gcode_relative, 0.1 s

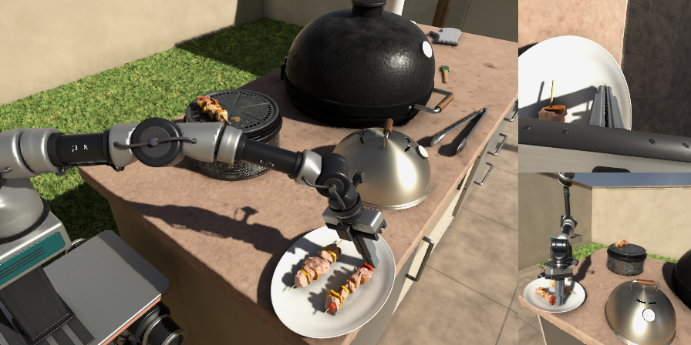R 542 -639 30, 23 -38 -90, -6 -93 37, 2. Camera -66 -810 743, 60 52 -61, 65 -76 -1

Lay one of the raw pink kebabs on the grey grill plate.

G91 G1 X0.0 Y-0.1 Z10.5 A0.0 B0.0 C0.0 S0.2
